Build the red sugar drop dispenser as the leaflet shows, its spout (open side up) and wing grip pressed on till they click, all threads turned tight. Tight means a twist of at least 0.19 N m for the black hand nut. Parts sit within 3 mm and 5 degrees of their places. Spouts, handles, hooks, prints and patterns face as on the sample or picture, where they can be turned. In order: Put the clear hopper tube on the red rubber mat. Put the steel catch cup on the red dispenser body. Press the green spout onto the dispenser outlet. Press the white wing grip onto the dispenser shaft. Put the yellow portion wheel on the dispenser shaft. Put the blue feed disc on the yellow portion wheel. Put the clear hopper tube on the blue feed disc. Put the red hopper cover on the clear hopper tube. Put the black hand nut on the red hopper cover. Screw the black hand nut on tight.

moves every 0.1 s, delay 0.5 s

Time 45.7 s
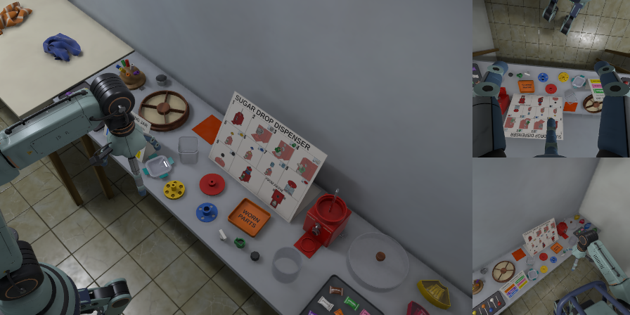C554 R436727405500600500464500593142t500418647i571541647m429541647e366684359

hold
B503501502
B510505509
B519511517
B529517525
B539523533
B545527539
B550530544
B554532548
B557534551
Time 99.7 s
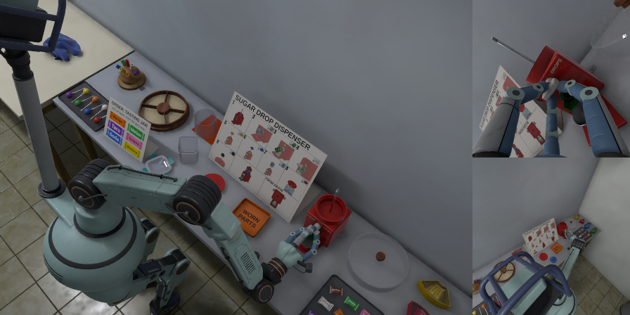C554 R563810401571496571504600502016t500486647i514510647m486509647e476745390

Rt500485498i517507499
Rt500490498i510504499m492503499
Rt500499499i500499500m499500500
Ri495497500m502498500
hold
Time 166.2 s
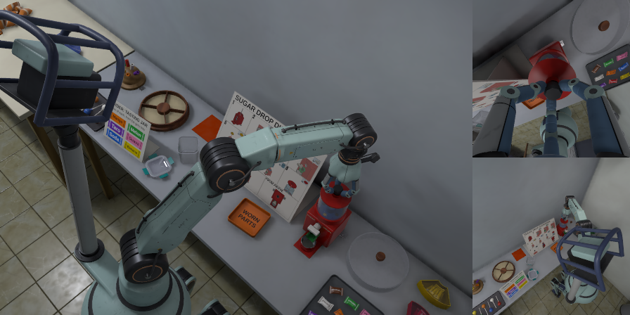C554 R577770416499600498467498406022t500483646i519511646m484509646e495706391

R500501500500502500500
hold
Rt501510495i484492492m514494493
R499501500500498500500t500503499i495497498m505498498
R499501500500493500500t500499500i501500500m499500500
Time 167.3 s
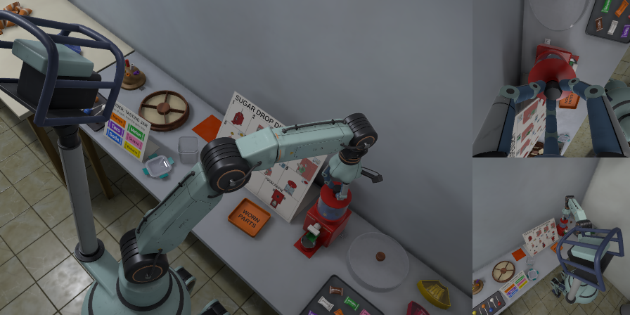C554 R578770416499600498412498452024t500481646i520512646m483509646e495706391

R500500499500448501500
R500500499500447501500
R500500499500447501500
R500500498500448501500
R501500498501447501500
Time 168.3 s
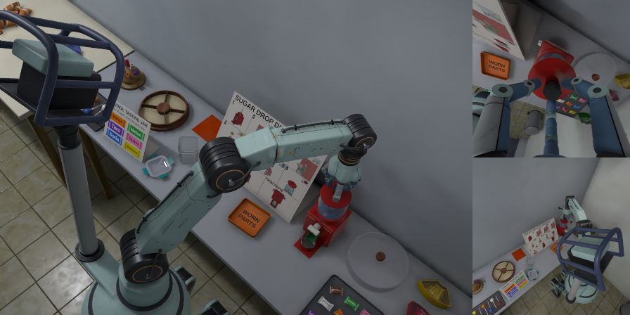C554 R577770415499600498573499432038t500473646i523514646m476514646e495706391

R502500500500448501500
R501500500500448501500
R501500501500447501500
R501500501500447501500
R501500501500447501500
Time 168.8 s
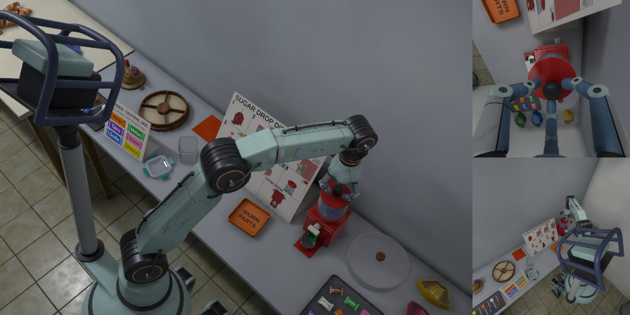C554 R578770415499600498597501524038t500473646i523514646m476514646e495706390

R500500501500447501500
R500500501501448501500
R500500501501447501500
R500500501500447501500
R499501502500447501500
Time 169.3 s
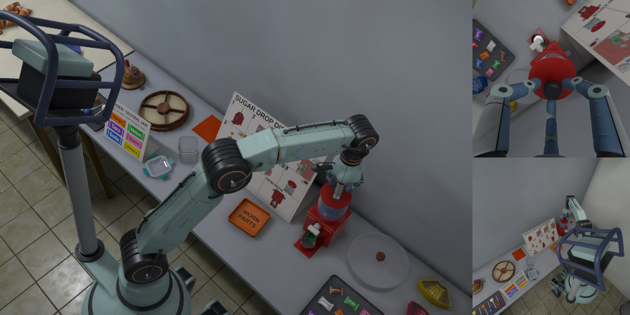C554 R578770415499600498534503594038t500473646i523514646m476514646e496707391

R499501502500448501500
R499500501500448501500
R499499500500447501500
R499499500501451501500
R499500500501470500500
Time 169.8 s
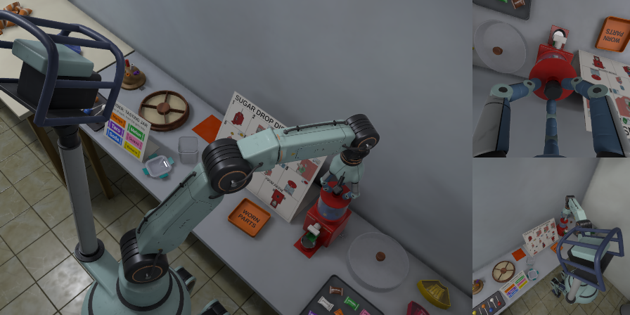C554 R578770415499600498440501580038t500473646i523514646m476514646e496707391

R500500500500489500500
hold
hold
Rt500504500i496498500m504497500
hold
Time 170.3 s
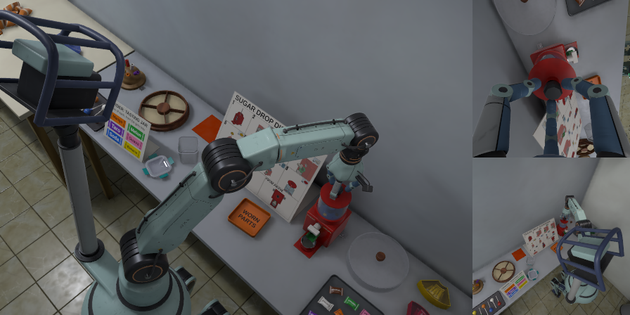C554 R578770416499600498400498496038t500473646i523514646m476514646e496707391

Rt500504500i496497500
Rt500504500i501500500m504498500
Rt500504500m504498500
Rt500504500m504498500
Rt500504500m504498500
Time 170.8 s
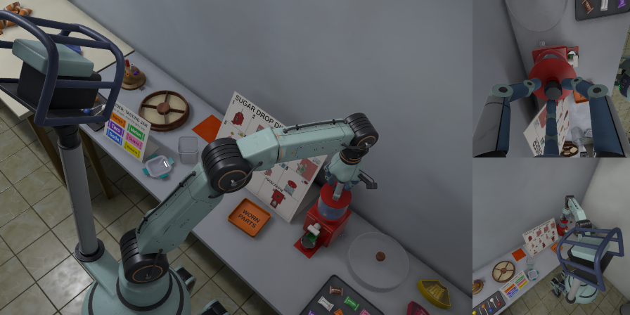C554 R578770416499600498401498487037t500473646i523514646m477514646e496707391

Rt500501500i496498499m503498499
Rt500507497i489493496m510494495
Rt500512494i482490492m516490490
Ri484491492
Rt500509495i488493494m512492493
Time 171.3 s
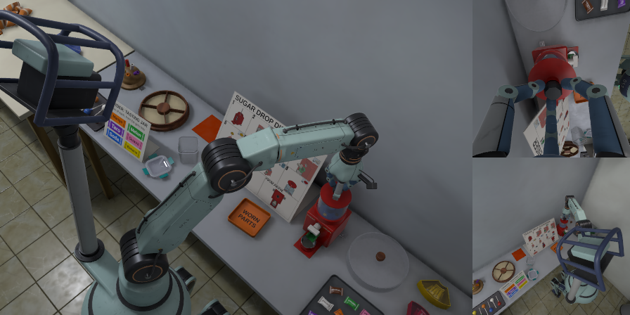C554 R578770416499600498401498487028t500480647i523513647m483510647e496707391

R500500500500503500500t500509496
R501500500500522499500
R501500500500542499500
R501499499500551499500i487493494m513492493
R501500499500553499500t500511495i485492493m514491492
R501500499499553499500t500513494i483491492m516489491
R501499499499553499500t500514493i482491491m517489490
R501500499500553499500
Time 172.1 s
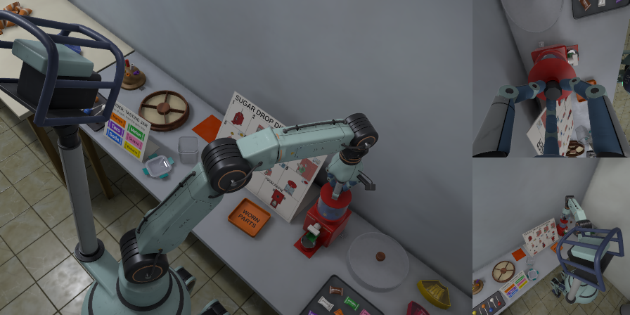C554 R578770416499600498400499501025t500481646i521512646m484509646e496707391

R500500499500553499500m516489490
R500499499500553499500
R500499499500553499500
R499500499500554499500
R499500499500553499500
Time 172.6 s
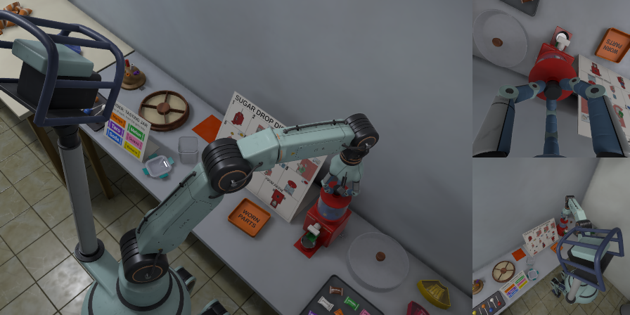C554 R578770415499600497444502583024t500481646i521512646m485509646e496707391

R499499500500553499500
R499499500499553499500
R499500500499552499500
R499500500500553499500
R499499501500553499500
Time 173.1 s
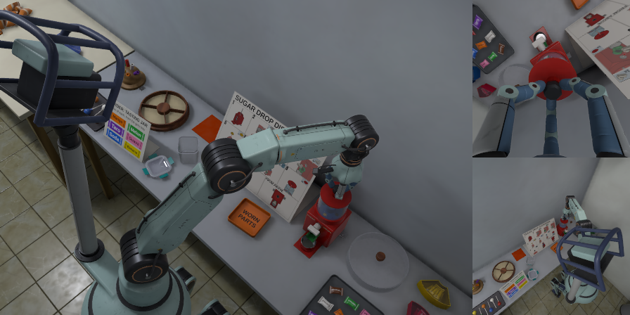C554 R578770415499600498539502592024t500481646i521511646m484509646e496706391

R499499501500553499500
R499500501500554499500i484491492m516488490
R500500501500553499500
R500500501499553499500
R500500502499553499500
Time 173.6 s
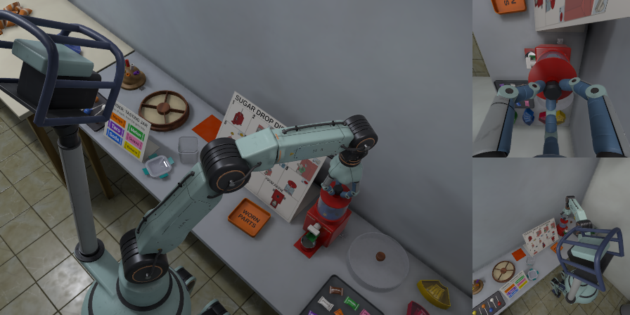C554 R577770414499600498598501518024t500481646i520511645m484509646e495706390

R500500502500553499500
R500500501500553499500
R501500501500553499500
R501500502499553499500
R501500501499553499500
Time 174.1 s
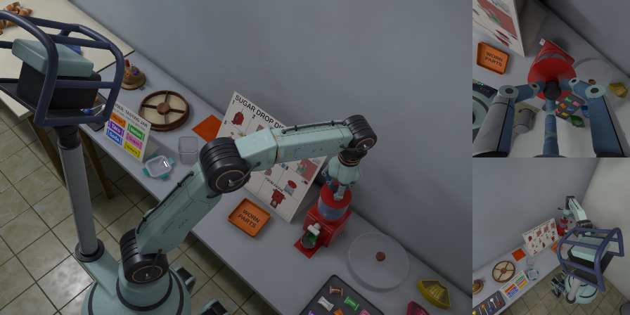C554 R577771415499600498569499427024t500481646i520511645m484508646e495706391

R501500501500552499500
R501500501500553499500
R501500501500550499500
R501500501500531499500
hold
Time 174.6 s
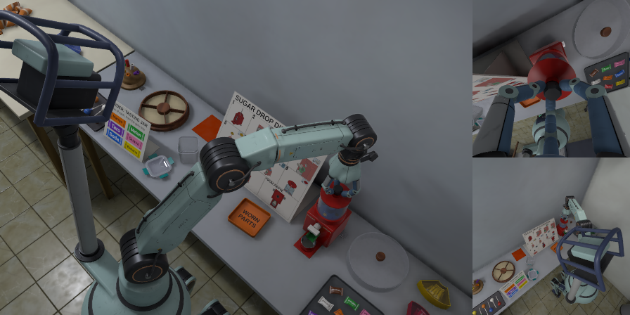C554 R577771416499600498477498403024t500481646i520512645m483508646e495706391

hold
hold
R500499500499498500500t500507497i492495497m509494495
R500500500499493500500t500499500i499500500m501500500
R500500500500476501500t500498500i502501500m498501500
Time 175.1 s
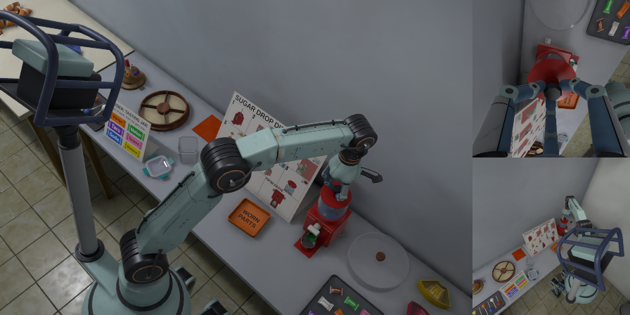C554 R578771416499600498411498454024t500481646i520512645m484508646e495706391

R499500500501458501500t500496500i504502500m497502500
R499500500500448501500t500497500m497502500
R499500499500447501500t500496500i502501500m496502500
R499500499500447501500t500497500i499499500m496503500
R500500499501448501500t500497500i499499500
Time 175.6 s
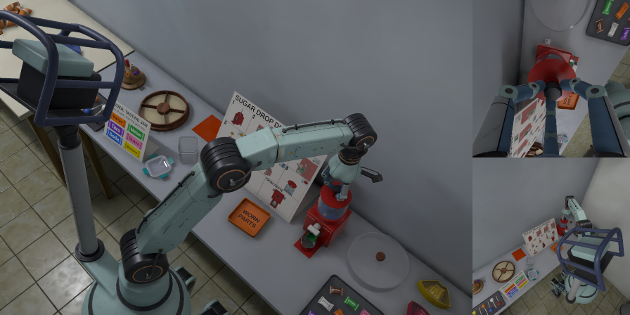C554 R578771416499600498415498448026t500480646i521513646m483509646e495706391

R500500499501448501500
R500500498500447501500t500498501i500500501
R500500498500448501500
R500500499500448501500
R500500499500448501500
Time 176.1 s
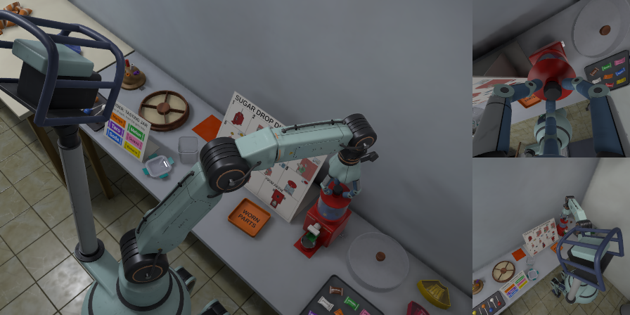C554 R577770416499600498494498400035t500475646i523514646m478512646e495706391

R501500499500447501500
R501500499500446501500
R501500500500447501500
R501500500501448501500
R501500500501448501500
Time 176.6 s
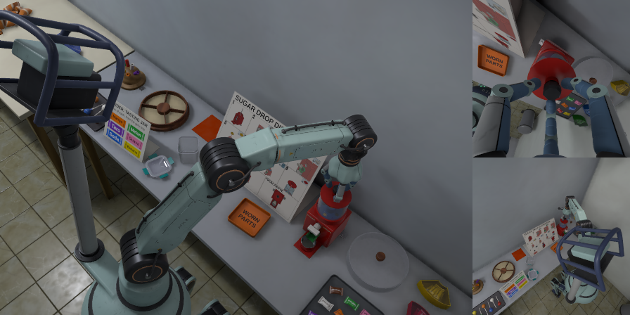C554 R577770415499600498579499439038t500473647i523514647m477513646e495706391

R502500500500448501500
R501500500500448501500
R501500501500446501500
R501500501500447501500
R501500501500448501500
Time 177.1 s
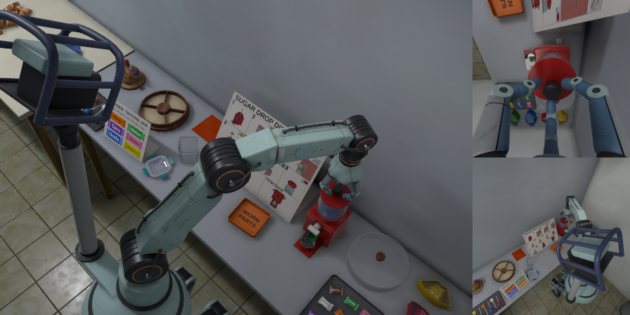C554 R578770415499600498594501533038t500473647i523514647m477513646e495706390

R501500501500447501500
R500500501500447501500
R500500501500447501500
R500500501500448501500
R499501502501447501500
